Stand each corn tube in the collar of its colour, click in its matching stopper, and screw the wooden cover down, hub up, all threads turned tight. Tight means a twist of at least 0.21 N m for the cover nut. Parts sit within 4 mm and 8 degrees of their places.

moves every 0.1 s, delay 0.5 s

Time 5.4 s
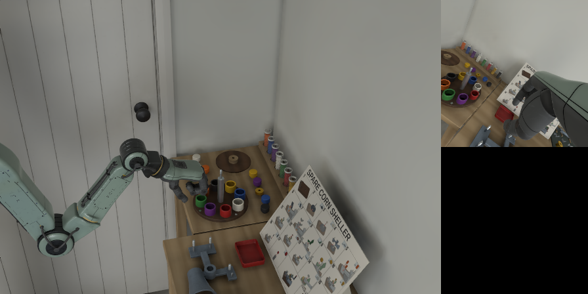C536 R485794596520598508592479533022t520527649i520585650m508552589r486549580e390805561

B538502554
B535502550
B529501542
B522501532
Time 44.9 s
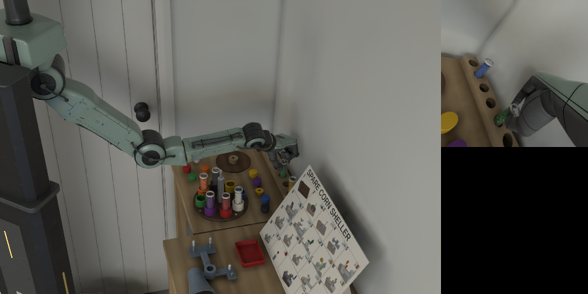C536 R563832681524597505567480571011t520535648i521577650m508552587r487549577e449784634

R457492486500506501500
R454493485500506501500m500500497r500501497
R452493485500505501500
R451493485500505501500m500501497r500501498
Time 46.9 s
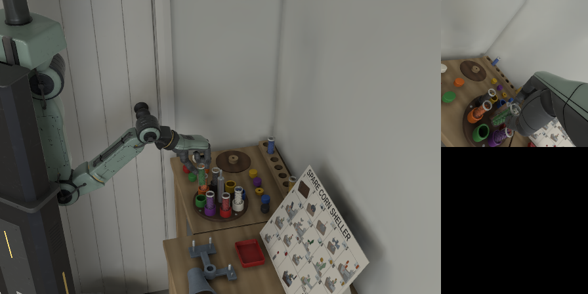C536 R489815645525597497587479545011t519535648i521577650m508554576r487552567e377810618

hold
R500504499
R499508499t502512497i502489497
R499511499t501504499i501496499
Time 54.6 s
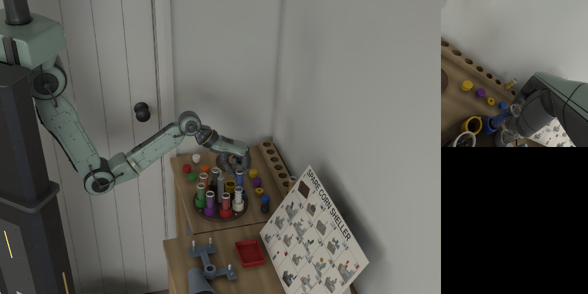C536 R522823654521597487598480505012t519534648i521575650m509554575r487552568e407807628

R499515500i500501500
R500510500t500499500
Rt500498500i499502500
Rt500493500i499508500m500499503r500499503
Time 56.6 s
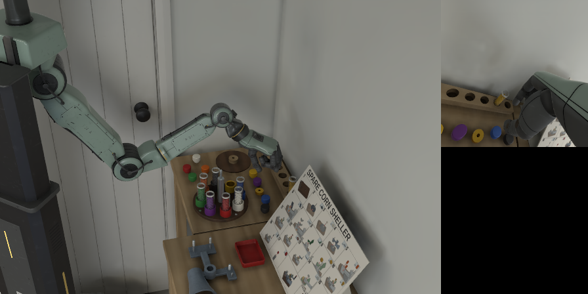C536 R554820656515599501595485473023t519527649i520585650m508553589r487548580e436793635

hold
hold
hold
R500508500
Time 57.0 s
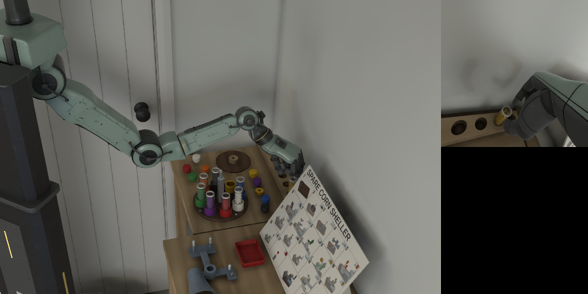C536 R568825657514599508591490460023t519527649i520585650m508553590r487548580e449783637

R500514500t500502500i500497500
R500516500t500505500i500494500
R500514500
R499509500t500504500i501494500
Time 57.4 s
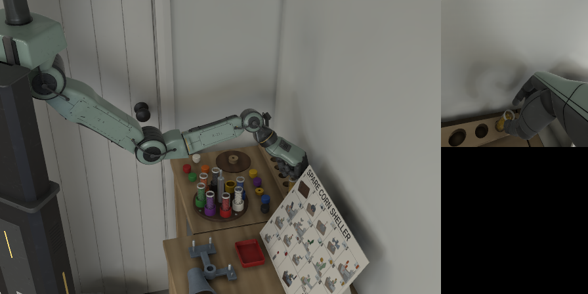C536 R569826657515598508590490458023t519527649i520585650m508553590r487548580e449783637

Rt500504500i501494500
Rt500504500i501494500
Rt500501500i500498500
Rt501506498i501493497m500500498r500500499
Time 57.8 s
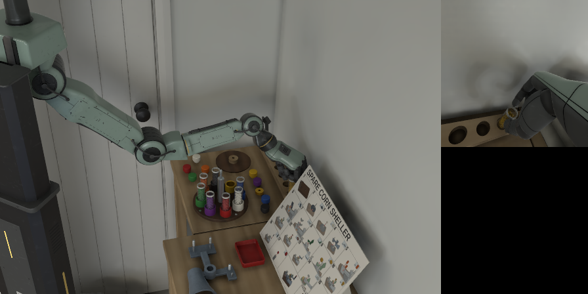C536 R569832657515598508590490458018t519530649i520581650m508553590r487548580e448783637

R500497500t501513497i502487496m500499496r500500496
R500483500t502517495i503484495
R498469500500499500500i502485496m500500496r500500496
R488470502500494500500t502517495i502485495m500500496r500500497
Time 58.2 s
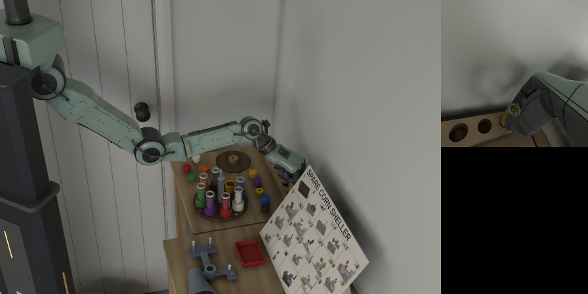C536 R569833657515598508590489458013t519533649i521577651m508553590r487548580e448784637

R478481503500488500500i502484495m500500496r500500497
R472491503500484501500m500500496r500500497
R469498504500482501500m500500496r500501497
R467501505500481500500
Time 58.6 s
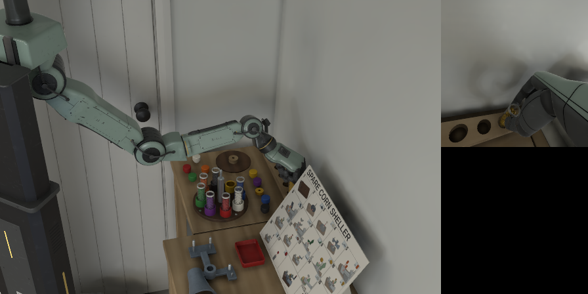C536 R569826657516598508590489459011t520534648i522575650m508552586r487548576e448783637

R466501504500481500500m500500497r500501497
R467501504501481501500
R467501505501481501500m500501498r500501498
R467501505500481501500
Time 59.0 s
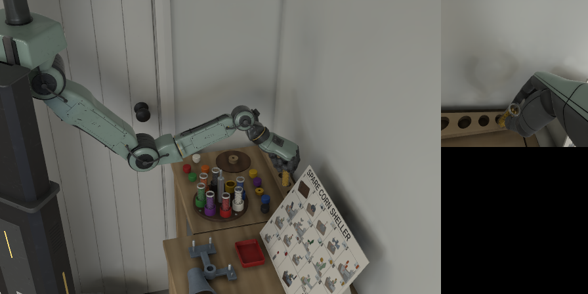C536 R559820658514598511597489476011t520535648i521575650m508553581r487548572e439792633

R467501504500481501500m500501498r500502499
R467501504500481501500
R467501505501481501500
R468501505501481501500
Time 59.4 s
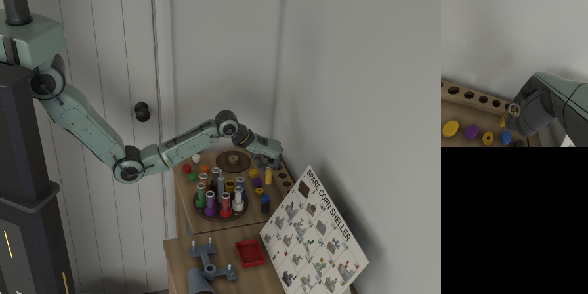C536 R544821660510598514599489505011t520535648i521575650m508553577r487550569e428799628

R469502504500482501500
R474505503500485501500
R481508503500489501500
R490506502501494501500
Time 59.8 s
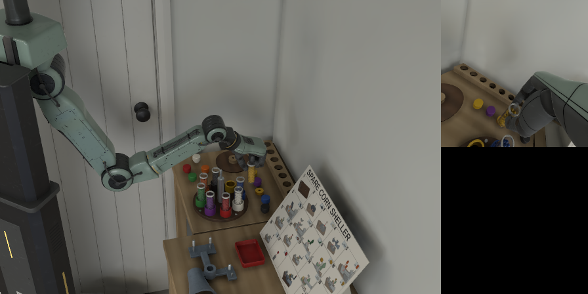C536 R529821662506599516594489533011t520535648i521575650m508554575r487552568e420803625

R497502501
hold
hold
R499504500
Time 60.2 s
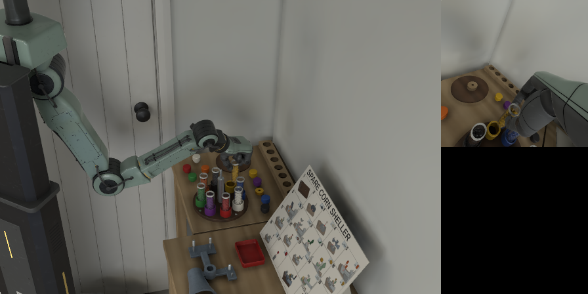C536 R517822664502599517583489555011t520535648i521575650m508554575r487552568e415805623

R499509500t501512497i501488497
R499511500t500504499i500496499
R500513500t500499500i501500500
R500515500i500501500
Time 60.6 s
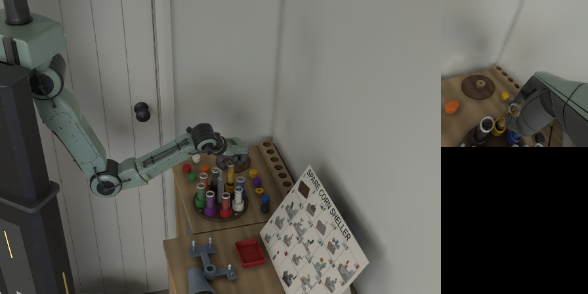C536 R515823664501598518581489557011t520535648i521575650m508554575r487552568e415805623

R500515500
R499509500t500499500
R499503500t500497500i500502500
R500500500t500493500i499507499m500498503r500499503
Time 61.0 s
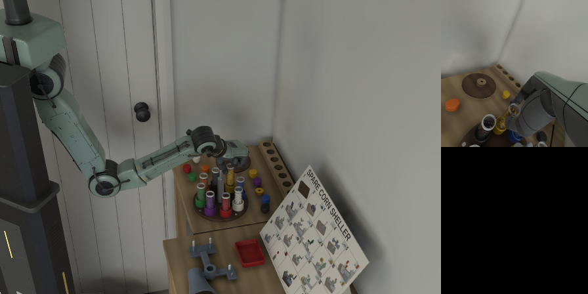C536 R515827664500598518581489557012t519534648i521576650m508554575r487552568e413805622

Rt500495500i499508499m500499507r500499506
Rt500498500i499505500m500501509r500499506
Rm500500507r500499506
R499491500t500499500m499500507r500499505
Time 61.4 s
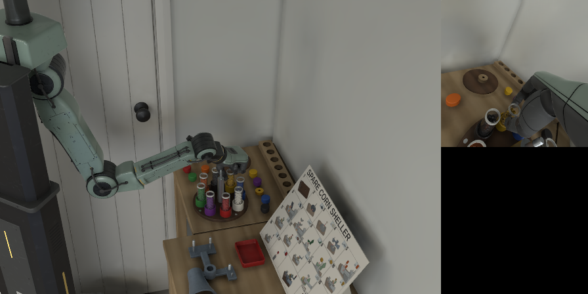C536 R515832664501598518581489557015t519532648i521578650m508554575r487552568e411806622

R499477501t500499500m499499504r500498505
R490472506498502500500m500500503
R473478514496505500500m500500502
R461490520495507500500
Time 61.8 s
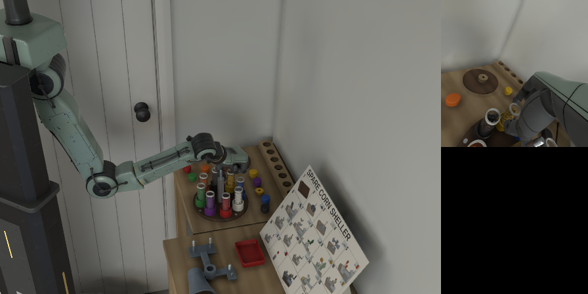C536 R515832664501598518581489557023t519527648i520586650m508553584r487550575e412806622

R456502522494508500500
R455512523494508500500
R456517523494508500500
R463521520495507501500
